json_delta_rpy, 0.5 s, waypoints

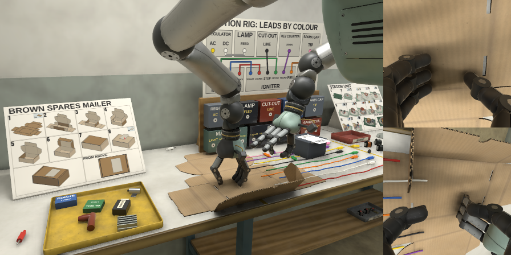R 440 -74 109, -5 39 -92, -21 89 39, 46, tips 0 -33 129, 23 102 129, 0 31 130, -23 101 131. L 513 57 20, 1 0 -100, 18 98 0, 42, tips 0 31 144, 23 -29 146, 0 -28 146, -23 -27 146. Base. Camera -200 496 416, 89 -38 -25, -39 -92 -1

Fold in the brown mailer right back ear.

{"right": {"position": {"x": 76.8, "y": -51.8, "z": -45.0}, "rotation": {"roll": -10.3, "pitch": 0.2, "yaw": -11.8}, "thumb": {"thumb_x": 0.0, "thumb_y": 0.3, "thumb_z": 0.4}, "index": {"index_x": 0.0, "index_y": 0.7, "index_z": -0.7}, "middle": {"middle_x": 0.0, "middle_y": 0.0, "middle_z": 0.1}, "ring": {"ring_x": 0.0, "ring_y": 3.0, "ring_z": -2.9}}, "left": {"position": {"x": -1.2, "y": 2.1, "z": -15.7}, "rotation": {"roll": -0.1, "pitch": 0.1, "yaw": -0.1}, "grip": 0.34, "thumb": {"thumb_x": 0.0, "thumb_y": -0.5, "thumb_z": 0.9}, "index": {"index_x": 0.0, "index_y": -0.1, "index_z": 1.0}, "middle": {"middle_x": 0.0, "middle_y": -0.4, "middle_z": 0.9}, "ring": {"ring_x": 0.0, "ring_y": -1.3, "ring_z": 0.8}}, "base": {"forward": 0.2, "left": 0.0, "turn_left": 0.0}}
